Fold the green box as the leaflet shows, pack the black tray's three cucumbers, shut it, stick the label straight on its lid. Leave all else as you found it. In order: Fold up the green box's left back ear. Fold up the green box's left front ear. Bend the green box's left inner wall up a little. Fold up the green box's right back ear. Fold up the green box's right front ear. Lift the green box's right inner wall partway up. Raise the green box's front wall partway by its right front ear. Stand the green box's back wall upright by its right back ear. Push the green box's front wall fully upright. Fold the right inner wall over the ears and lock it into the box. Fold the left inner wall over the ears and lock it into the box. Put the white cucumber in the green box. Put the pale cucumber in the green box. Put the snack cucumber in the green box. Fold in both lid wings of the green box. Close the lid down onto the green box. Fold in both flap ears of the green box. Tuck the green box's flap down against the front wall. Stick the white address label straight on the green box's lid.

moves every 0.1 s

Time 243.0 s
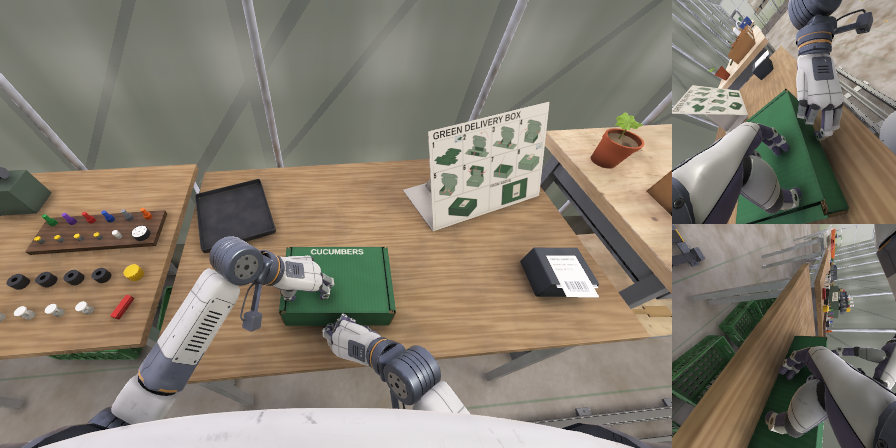C552 R508671303507575566400505505056t515511624i524583625m507582626r490541566l479539559e573626205 L483653318500600510401502484056t514489624i524419626m506417625r490460566l478461560e418629248 E500553

hold
Lt504498501
Re507501508
Rm497503501e522501519 Lt505498501
Re533500529 Li501492500
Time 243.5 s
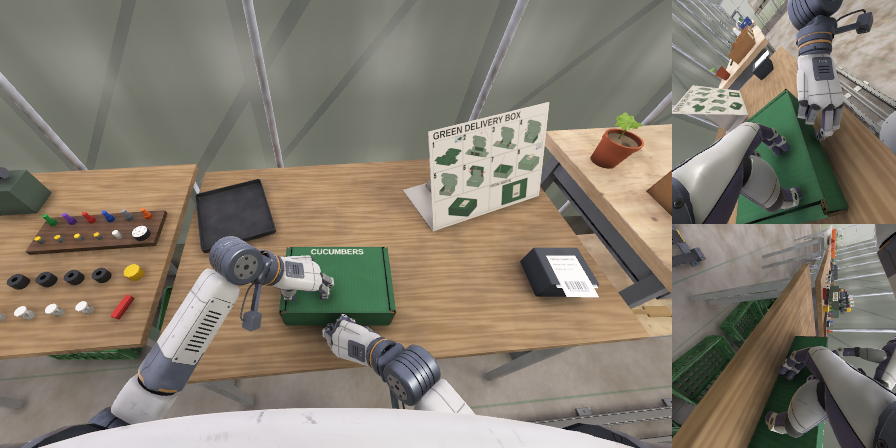C552 R508671303507575566400505505056t515511624i524583625m507582626r490541566l479539559e578626209 L483653318500599510401502484055t515488625i524419626m506417625r490460566l478461560e418629248 E500553

Re534498533
R501500509e532496535 Lt505499500
Re529494537 Li502491500
Re527493538
Re525492539 Li502490499
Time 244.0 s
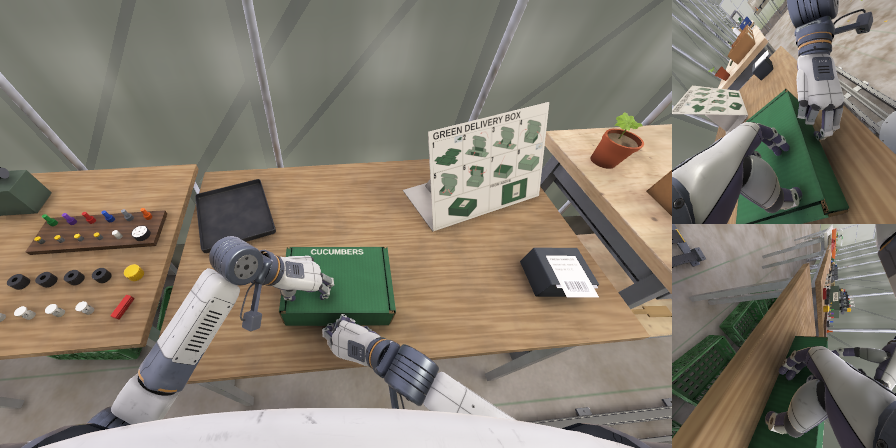C552 R508671303507575566400505505056t515511624i524583625m507582625r490541566l479539559e594623225 L483653318500599510401502485056t515488624i524419626m506417625r490460566l478461560e418629248 E500553

Rm497504500e522491540 Lt505499500
Re519489540
Re516488540 Li501491500
Re513487541
Re511486541
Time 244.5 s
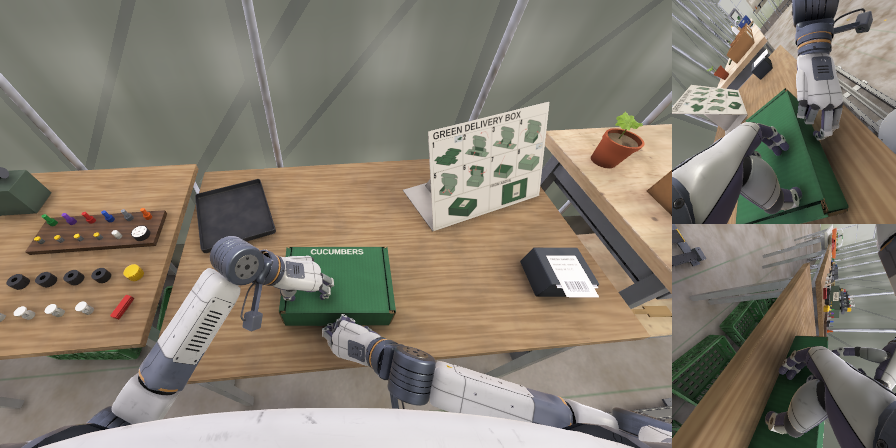C552 R508672303507575566400505505056t515511624i524583625m506583625r490541566l479539559e604617245 L483654318499600510401501485056t515488624i524418625m506417625r490460566l478461560e418629248 E500553

Rm497503502e508485541
Re505485539 Li501491501
Re502489527 Lt506499501
hold
hold
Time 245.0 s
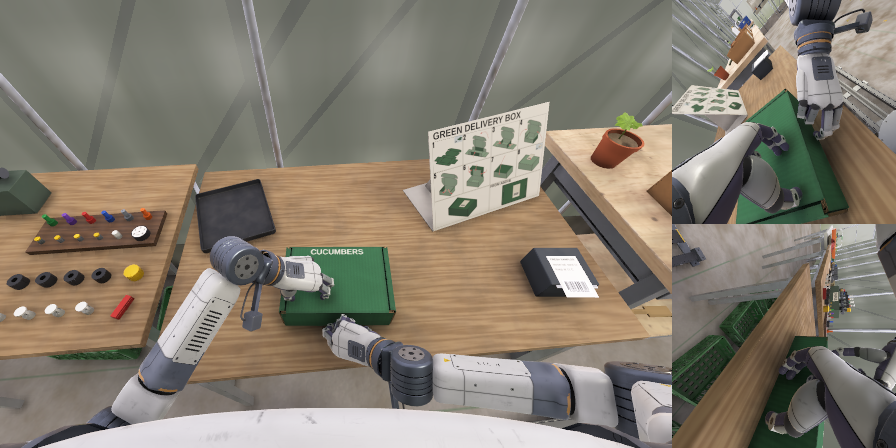C552 R508672303507575566400505505056t515511624i524583625m506582625r490541566l479539559e607612260 L483654318500600510401501485056t515488624i524418625m506417625r490460566l478461560e418629248 E500553

hold
R508498500t500509500i500490500m499491500 L499511499
R517496492t500512500i500488500m500488500 L499505499t506500500
R529493491499506503500t500511500i500489500m500487499 L500496499
R539489493498510507500t500507499i499497500m500497499 L499488500i501492500
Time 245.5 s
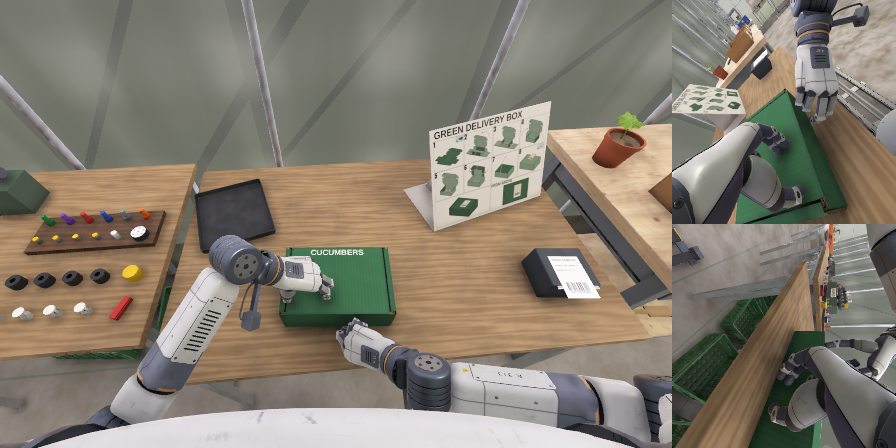C552 R516669299508575565401503510033t515523625i524571625m506571625r490541566l479539559e613608253 L483652316499600508401500485060t520488625i525410626m506417625r490460566l478461560e417629246 E500553

R552485497496515512500t500502500i500498500m500498500e538466468 L492479506499501505500t498501500i500501500
R561483499495520516500t500507498i499496499m500495499e541457463 L482477513496503509500t495501500i499507500
R564482501495523518500t501518495i499490498m500489497r500500497l500500498e537453460 L473477521494505514500i499508500
R563482500496523519500t500504500i500498500m500498500r500499500l500499500e531451463 L467479526493506517500
R560481499498523519500t499493502i501503501m500504501r500500501e525450471 L471482523494505516500e485476547
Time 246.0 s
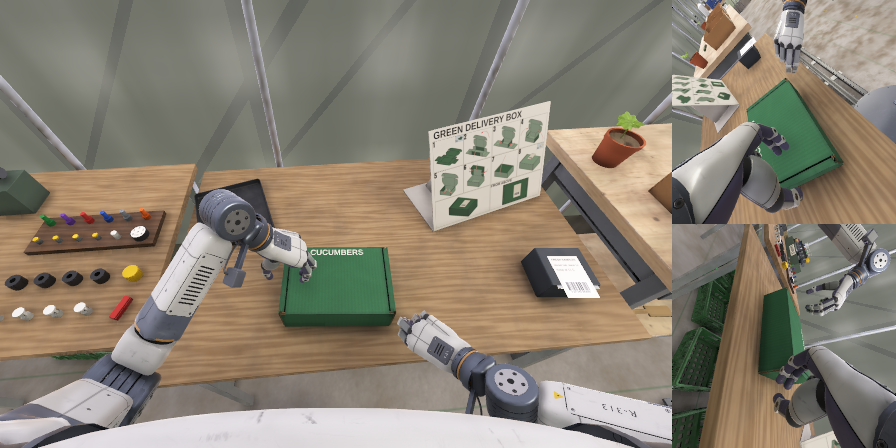C552 R547660298507582556414477545016t516534622i523565624m506565624r490540565l479539558e631587235 L470641325479598502403479493057t516489625i524417626m506417625r490460566l478461560e415624264 E500553

R556480498499522520500r500500502e519451479 L478488517495504512500t499500500e482476536
R554479497501523521500l500500501e516452487 L485493510497503508500e485481523
R553478497503523521500i500501500 L493497505
R553477497505523522500 L498499501
R558475496508524524500
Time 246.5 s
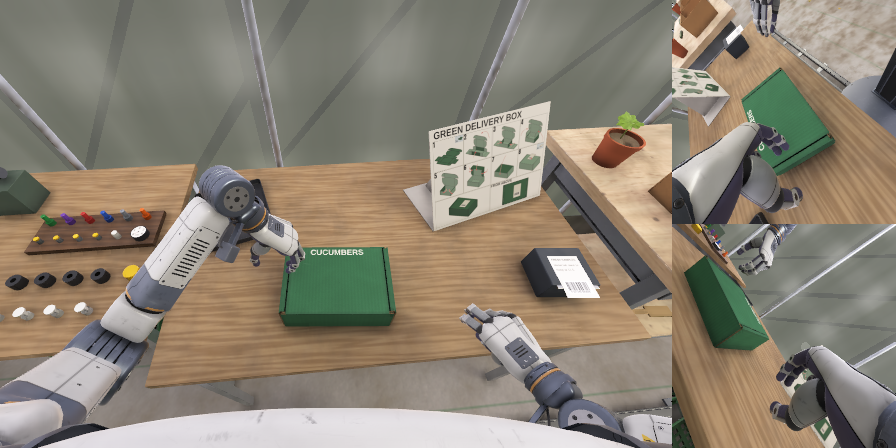C552 R574648296498581558452448571030t514525624i524569625m506569625r490540566l478539560e639562231 L465638329470595499405470497057t515489625i524417626m506417625r490460566l478461560e409617275 E500553

R562473495512526524500
R559474494515524521500
R553477494516522517500
R541483495514517512500
R528488497510512507500
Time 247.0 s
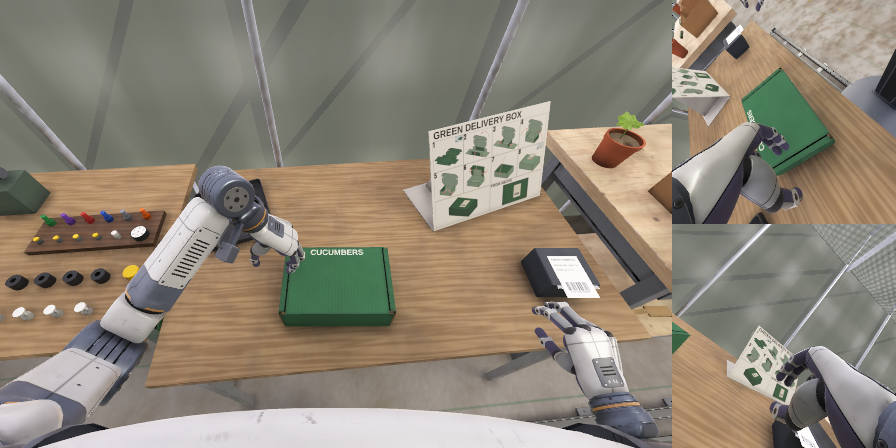C552 R600636294498564577496423564030t514525624i524569625m506569625r490540566l478539560e640552235 L465638329470595499405470497057t515489625i524417626m506417625r490460566l478461560e409617275 E500553

R516494498506507503500
hold
R502500499501501500500
R500500500
hold
B500498500
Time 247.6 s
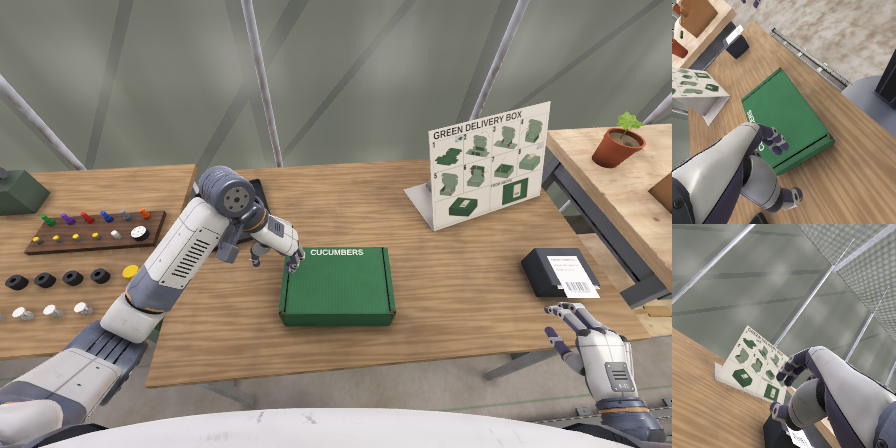C552 R603634294501561579500421561030t514525624i524569625m506569625r490540566l478539560e640553235 L465638329470595499405470497057t515489625i524417626m506417625r490460566l478461560e409617275 E500553

B501489500
B502474500
B504459500
B505449500
B505443500
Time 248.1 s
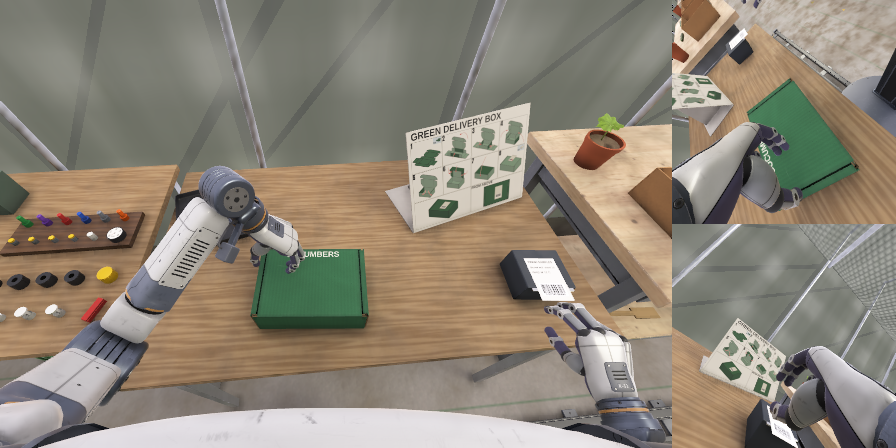C552 R603635294501561579500421561030t514525624i524569625m506569625r490540566l478539560e637553234 L465638329470595499405470497057t515489625i524417626m506417625r490460566l478461560e406617274 E500553

B505443500
B504446501
B504454501
B504465500
B502478500
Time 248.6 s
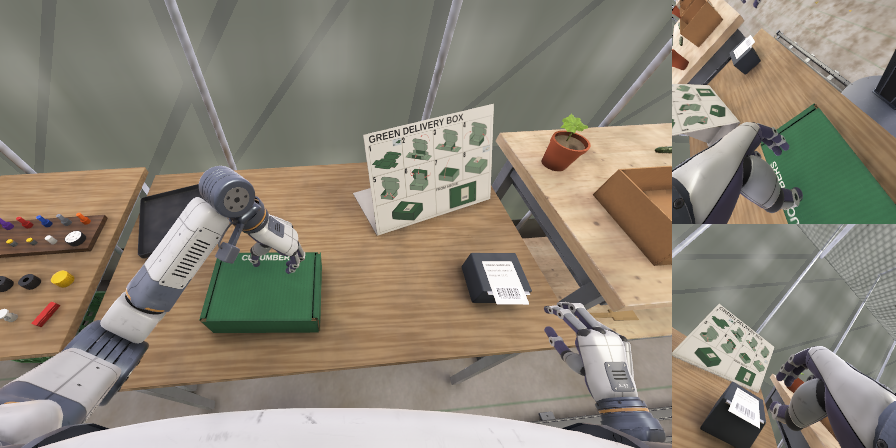C552 R602635294500561579501421561030t514525624i524569625m506569625r490540566l478539560e637553235 L464638329469595499405469497057t515489625i524417626m506417625r490460566l478461560e407617275 E500553

hold
hold
hold
hold
hold
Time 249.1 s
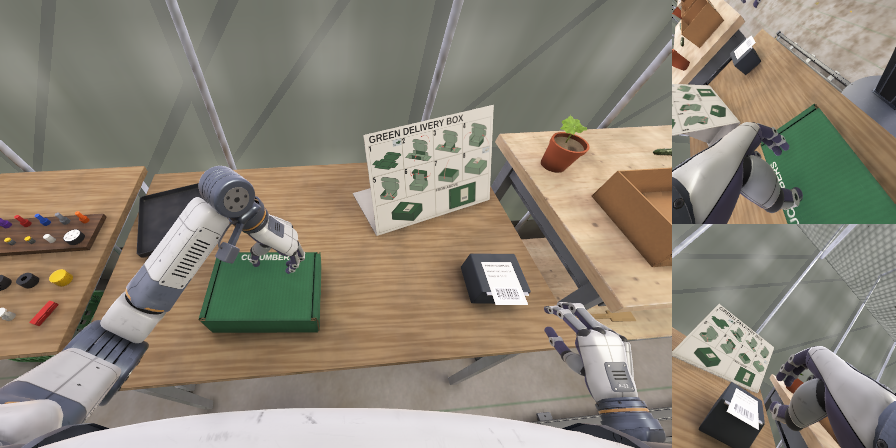C552 R603634294501561579500421561030t514525624i524569625m506569625r490540566l478539560e641553235 L465638329470595499405470497057t515489625i524417626m506417625r490460566l478461560e410617275 E500553

hold
hold
hold
hold
hold
